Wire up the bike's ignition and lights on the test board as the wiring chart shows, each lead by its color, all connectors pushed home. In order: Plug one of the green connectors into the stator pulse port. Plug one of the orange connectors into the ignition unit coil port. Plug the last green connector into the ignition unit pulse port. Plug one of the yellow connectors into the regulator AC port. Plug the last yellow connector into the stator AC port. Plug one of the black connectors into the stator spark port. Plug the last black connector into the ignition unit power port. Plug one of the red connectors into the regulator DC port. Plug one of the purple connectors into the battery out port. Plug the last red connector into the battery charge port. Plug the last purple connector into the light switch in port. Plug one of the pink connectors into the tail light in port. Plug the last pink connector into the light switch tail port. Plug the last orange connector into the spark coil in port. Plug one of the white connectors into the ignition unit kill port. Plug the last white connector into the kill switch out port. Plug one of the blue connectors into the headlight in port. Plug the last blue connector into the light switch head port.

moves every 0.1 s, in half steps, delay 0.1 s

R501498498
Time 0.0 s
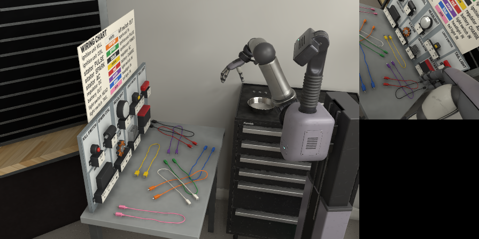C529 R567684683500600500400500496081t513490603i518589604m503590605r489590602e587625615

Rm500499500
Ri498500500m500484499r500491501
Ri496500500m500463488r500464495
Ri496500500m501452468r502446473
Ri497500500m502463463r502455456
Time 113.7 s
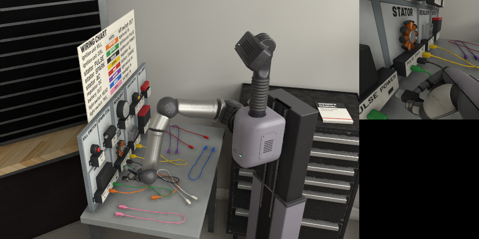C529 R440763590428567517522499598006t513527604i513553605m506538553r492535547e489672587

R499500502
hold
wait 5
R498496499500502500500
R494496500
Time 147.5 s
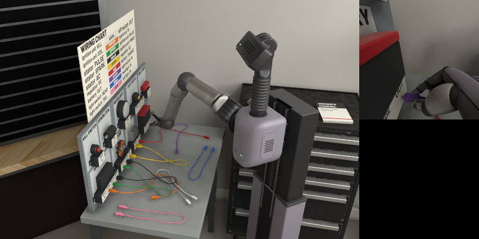C529 R462763711429560536545500589000t506535604i513552607m505538553r492536547e509673654

hold
hold
R481500494500498500500t513532480i509456473m500500499
R483500494
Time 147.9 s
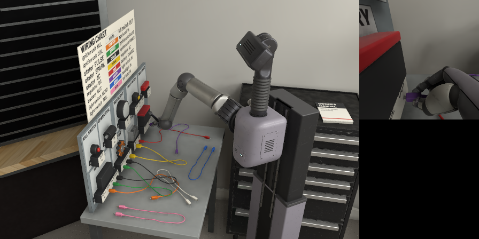C529 R461763711430560538548500588000t504539602i513554607m505538553r492536547e509673654

hold
hold
R483498493
R485498489
hold
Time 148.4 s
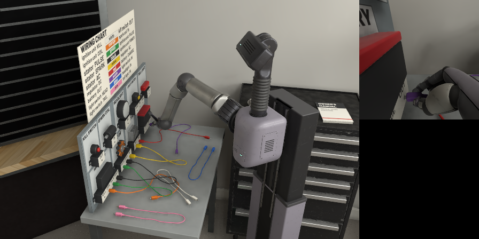C529 R461763711430560539548500588000t504539602i513555607m505538552r492536547e508673653

R487498487
hold
hold
hold
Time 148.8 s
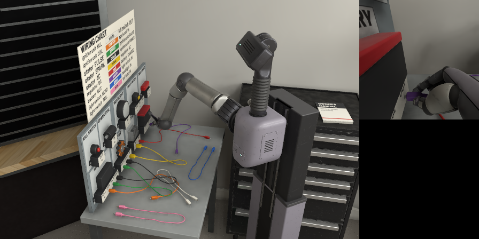C529 R461763711430560539548500588000t505540602i513556607m505538552r492536547e508673653

R482500490
R479502487
R475502488
R471502491
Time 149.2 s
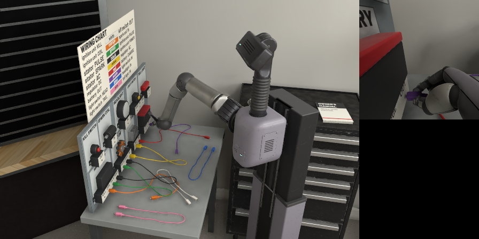C529 R461763710430560539548500588000t505540601i513557608m505538552r492536547e508673653

hold
hold
R482498492
hold
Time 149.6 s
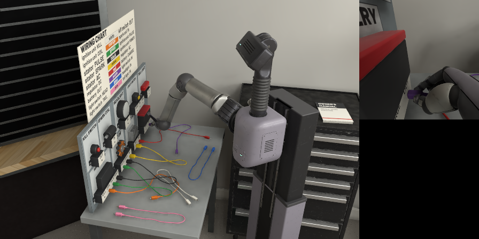C529 R460763710430560539548500587000t507543601i512560608m505538552r492536547e508674653

hold
R488498498t510522486i509454477m500499501
R494498504t507505497i505469489m500500502r500499504
R499498510t505484503i501491497m500497506r500498507
R503496509t505478503i501501498m500499509r500499506
R511482499t506478503i501503498r500499506
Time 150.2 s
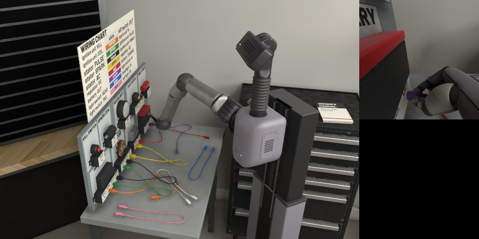C529 R460763711430560538548500588000t508537602i512557607m505537554r492535550e508673653

R526466490501496498500t503486501i501503498r500500506
R549448484497490491500t501493501i500502499
R570440485492484480500t500499500i500501500m500500501r500500501
R593442492484476465500t499501500i499500501r500500499
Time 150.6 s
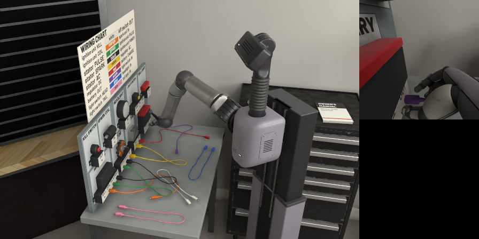C529 R463759710430561536545500589018t513518604i513560604m505537562r492534557e508668651

R612454498479472453500r500500498
R623470502477474440500
R627486503477478434500t500501500i500499500
R621496501477486427500
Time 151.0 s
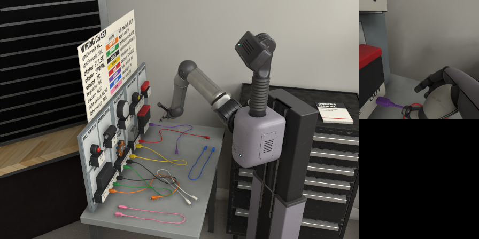C529 R479752709441578520532500595018t512518604i512560605m505537562r492534556e511654646

R614504499476492423500
R608508497475500421500
R602512495476504419500
R597514493476508419500
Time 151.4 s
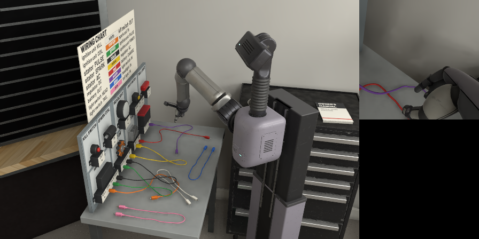C529 R499753709476597506526500597017t513519604i513560605m505537562r492534556e507651640

R594518488474512418500
R587520484472516417500
R581524478469520419500
R570526472470522423500
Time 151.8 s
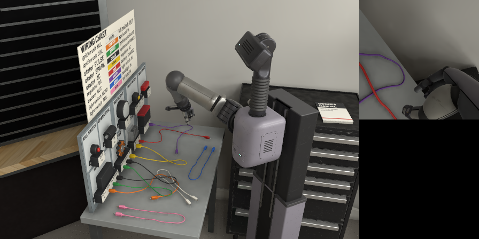C529 R515756708520598493531501595017t513519604i513560605m505537562r492534556e496664632

R558530468472522430500
R548536469476518444500
R541542471482514458500
R532540479487508475500
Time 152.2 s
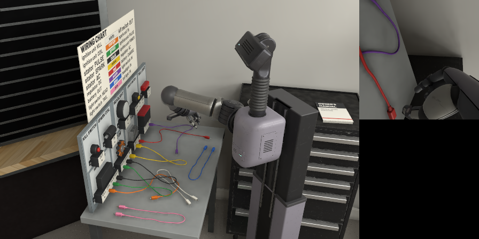C529 R526761703554580475542500591017t513519604i513560605m505537562r492534556e491681631

R524534485
R516522490497502495500
hold
hold
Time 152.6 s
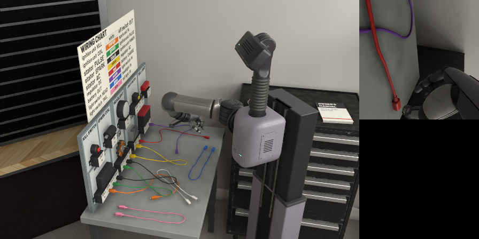C529 R531766700562572468545500589017t513519604i513560605m505537562r492534556e492688632

hold
hold
R511494493
R523492486500498500500
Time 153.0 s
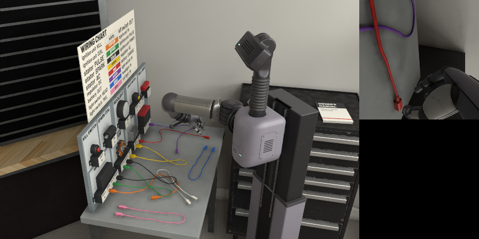C529 R531767700562572468545500589017t513519604i513560605m505537562r492534556e492689632

R531504481500494500500
R534518479500490500500
R526532483500490500500
R516538490
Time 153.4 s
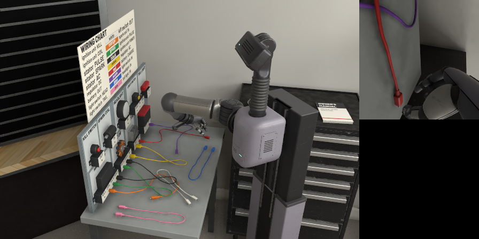C529 R536768698563572470542500591017t513519604i513560605m505537562r492534556e491688631

R508534496
R503526497
hold
R501506498
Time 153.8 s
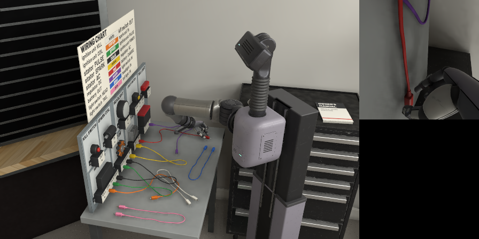C529 R537774697564572472540500591017t513519604i513560605m505537562r492534556e491692631

hold
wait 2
R501500498t500505500i500494500
hold
Rt500505500i500494500
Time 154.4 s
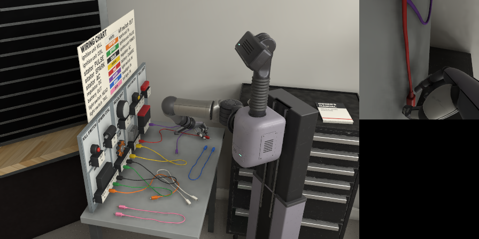C529 R537774697564572472540500591016t513520604i513559606m505537562r492534556e491692631

R501500498t500504500i500494500
Rt500504500i501494500
Rt500504500i501494500
Rt500504500i501494500
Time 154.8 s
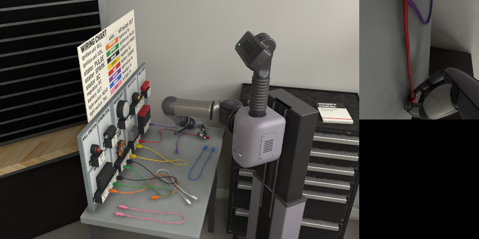C529 R537775697564572472540500591006t513525605i513551606m505537562r492534556e491693631

Rt500503499i500496499
Rt501510497i502489496m500500498r500500498
Rt502517494i503483492m500500497
Rt501511497i502490496r500500497
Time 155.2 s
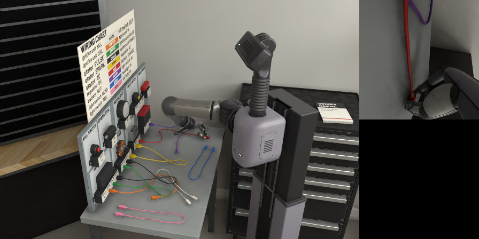C529 R537775697564572472540500591003t513527605i513548606m505537562r492534555e491693631

Rt501509497i501493497m500500497
Rm500500497r500500498
Rr500500498
Rm500500497r500500498
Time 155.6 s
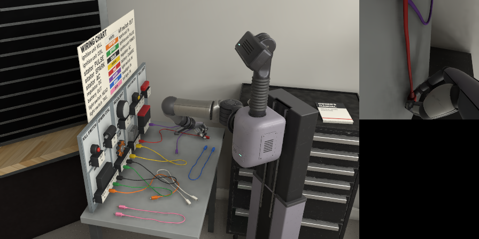C529 R537775697564572472540500591003t513528604i513549605m505537558r492534552e491693631

hold
Rt501508498i502491497m500500498r500500498
Rm500500498r500500498
hold
hold
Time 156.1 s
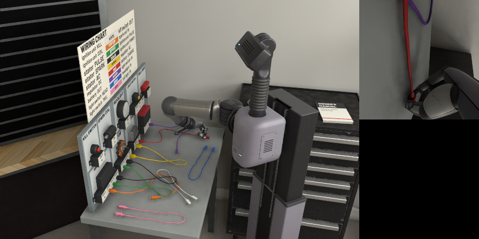C529 R537775697564572472541500591003t513528604i514549605m505537555r492534549e491693631

Rm500501498r500501499
hold
hold
R501478498
R501454498501502503500r500501499
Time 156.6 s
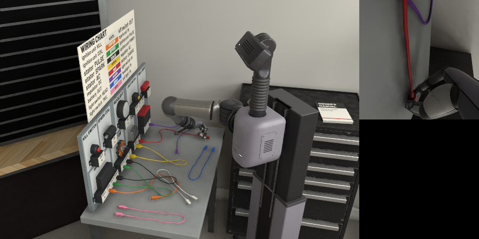C529 R537774697564572472541500591003t513528604i514549605m505538553r492535548e491693631

R496428499503516505500
R490416497503534509500t501509497
R478414497503558516500t502511496i501489496
R467422498505576518500t502513496i502487495
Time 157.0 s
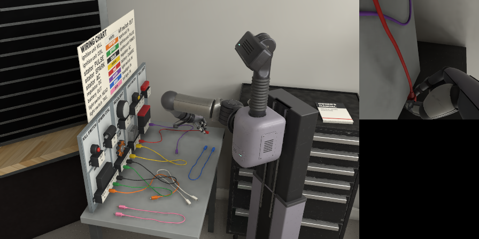C529 R536764697558574467550500587003t513528604i514549605m505538553r492536547e491686631

R449438501508588521500t502515495i502485494e534462557
R435452500508592520500t502516494i502483493
R424466501507594519500t502518493i502481492
R420476501505594516500
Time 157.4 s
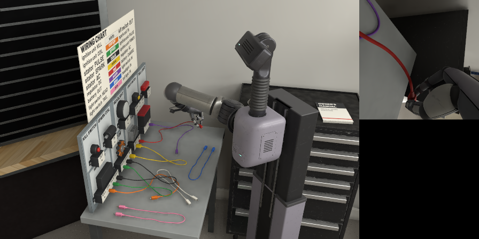C529 R526755696529581449583505555002t513528604i513548605m505538553r492536547e495678638

R417482505503596516500
R414484506504596514500
R414486506504596514500
R415488504502596513500
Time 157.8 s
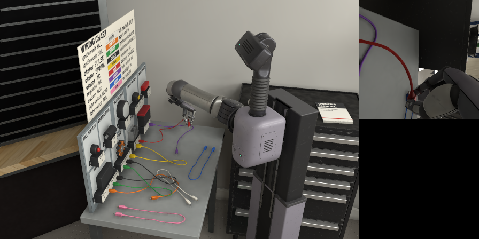C529 R512752697493584446599512507002t513528604i513548605m505538552r492536547e502680649

R418490501502596513500
R418492499502598513500
R420496495502598513500
R422500494502598513500
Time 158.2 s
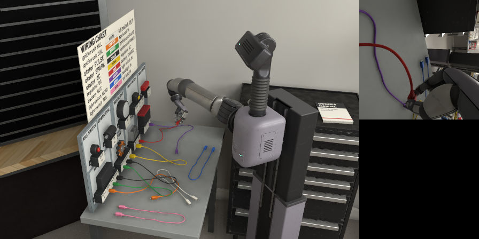C529 R497751698462583460588519456002t513529604i513548605m505538552r492536547e510682656

R426508489500598515500
R431514486499598516500
R434522483498598518500
R437528482500598519500
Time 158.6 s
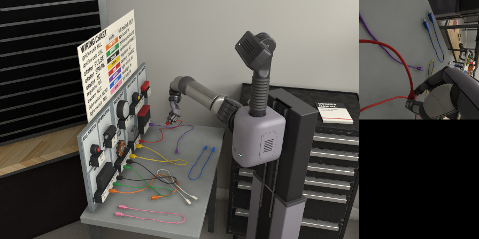C529 R485753697441579487551525418002t513529604i513548605m505538552r492536547e510679656

R440534483503592518500
R442536485503584516500
R442534492505566512500
R442532498504548508500
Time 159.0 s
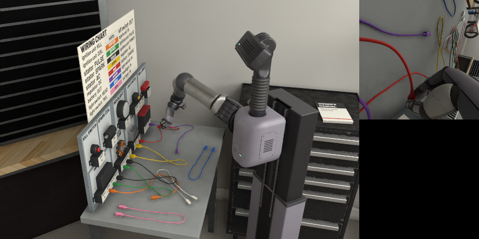C529 R475758696434573519503528404002t513529604i513548605m505538552r492536547e507672652

R451528503503528503500
R461522504
R476512503
Rt501512496i502487494
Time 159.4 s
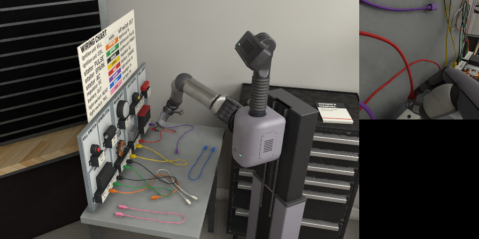C529 R467763697437571531487529405002t513529604i513548605m505538552r492536547e507673652

Rt501506498i501491497
hold
Rt501507498
Ri501491497
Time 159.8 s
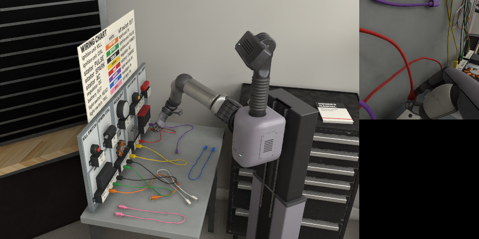C529 R466763697437571531487530405003t513527604i513548605m505538552r492536547e507674652

R500498500
R494500500499504502500
R487502502499508502500
R480502502501508503500
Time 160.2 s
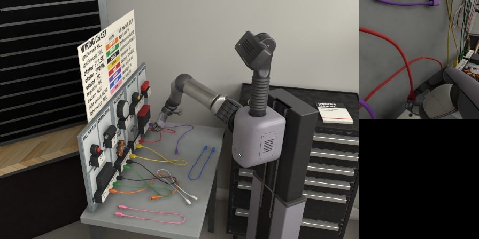C529 R465763697437571531486529405003t513527604i513548605m505538552r492536547e507674652

R480500502
R485498501
R489498501500502500500
R489498501
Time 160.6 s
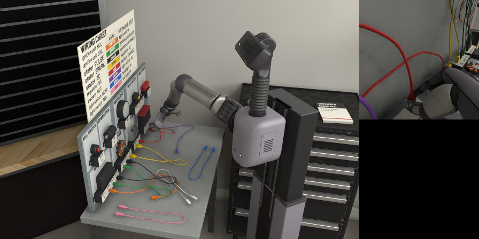C529 R462764698437570534483530406003t513527604i513548605m505538552r492536547e507674652

R489498501
R491498501
R491498501
Rt501509498i502491497
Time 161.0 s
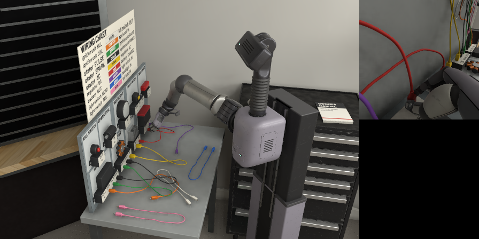C529 R461764698438571534483529406003t513527604i513548605m505538552r492536547e507675652

R494498500t501511497i502489496
Rt501513496i502487495
Rt501515495i502485494
Rt501517494i503483493
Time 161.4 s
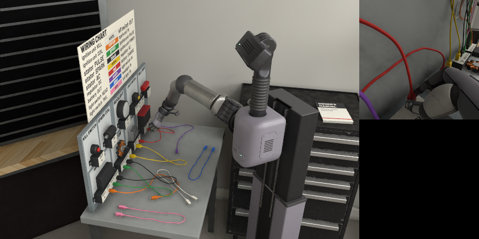C529 R461763699438570534483529406003t514528604i513548605m505538552r492536547e507675653

Rt501518493i503482492
Rt502522491i504478489
R496498499500496500500t503532482i504468479
R496498499501494498500t504533481i504467477
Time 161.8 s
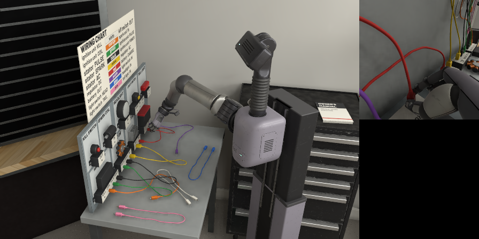C529 R460763699438570534482530406002t514529604i516548605m505538553r492536547e507676653

R493496502499492497500t505534481i506466477
R491496503499490497500
R488496505499490497500
R486496504501490498500
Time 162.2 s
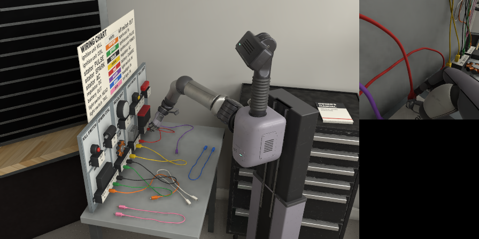C529 R460763699437572531487529405001t513529604i514548605m505538552r492536547e507677653

hold
hold
hold
hold
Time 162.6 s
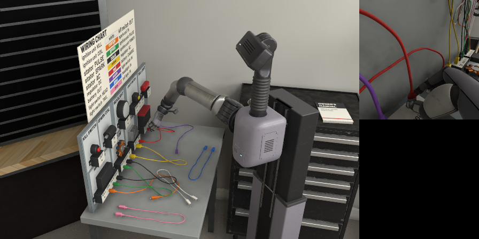C529 R460763699437572528491529405001t513529604i514548605m505538553r492536547e508678654

R485498500500494500500
R483496501501492498500
R479496501501490498500
R476496503500492500500
R477498501500494500500
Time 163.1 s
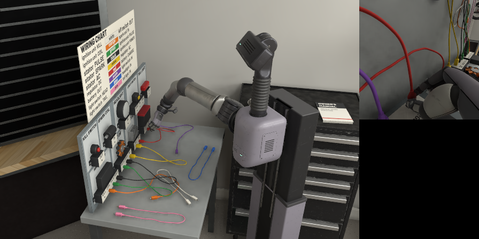C529 R460763700437573526494529405001t514529604i514548605m505538553r492536547e508680654

R479498501
hold
hold
hold
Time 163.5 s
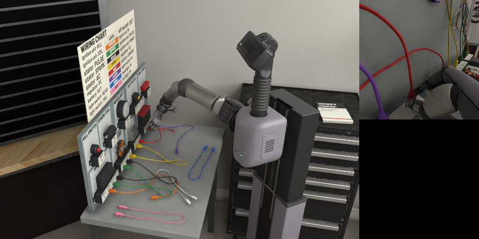C529 R460763700438574525497529404001t514530603i514548605m505538553r492536547e508681655

R480500496
R484500491
R489500490
R491500489
R492498491
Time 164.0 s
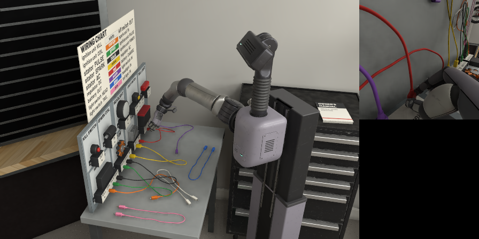C529 R460763699437574525497529404001t515529604i514548605m505538553r492536547e508680655

hold
hold
hold
hold
R491496501
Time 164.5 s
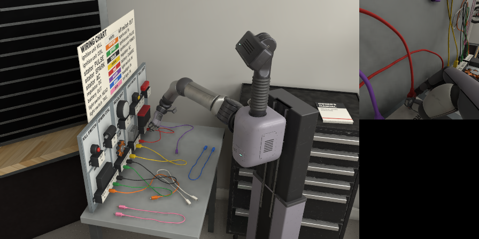C529 R460763699437574525497529404001t516529604i514548605m505538552r492536547e508679654

R488494505
R483494507t500534481
R481496507
hold
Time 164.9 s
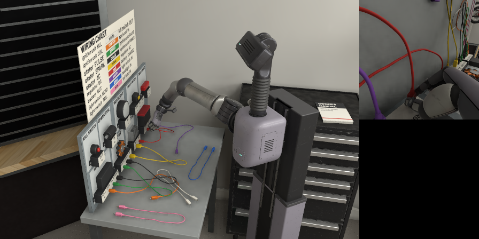C529 R459763699437574524497529404001t516530603i514548605m505538553r492536547e508680654

hold
R482498503t500531482i508463476
hold
Rt502532481i508463476
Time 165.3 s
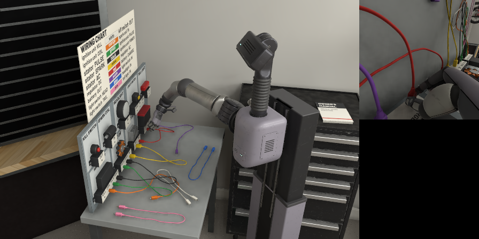C529 R459763700437574524497529404000t516532603i514550606m505538553r492536547e508681655

hold
hold
R481498500
R480498502
R479498501
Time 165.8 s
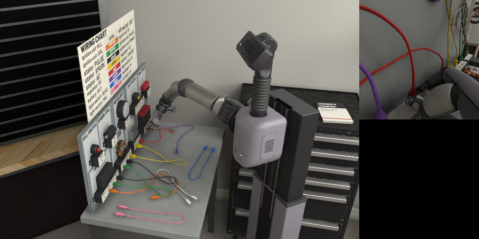C529 R459763700437574524497529404000t517532603i513550606m505538553r492536547e508681655

R478498503
hold
hold
R481500500
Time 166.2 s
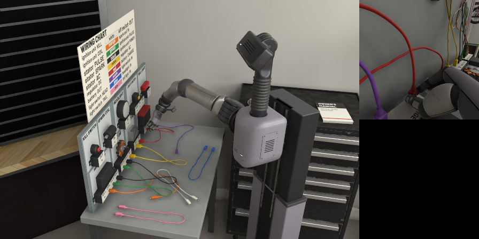C529 R459762700437574524497529404000t519534602i513552606m505538553r492536547e509682655

R485500501501500503500
R487498500
Rt499528483
Rt498522488i506469484
